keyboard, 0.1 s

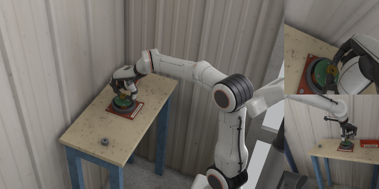R -57 1078 1246, 1 100 0, -75 1 66, 11, tips 25 45 154, 26 90 155, 9 64 89, -15 60 79, -31 59 72. Camera 1880, 1 65 76, 100 -2 0

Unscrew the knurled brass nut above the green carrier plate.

> a1 w1 q5 x11
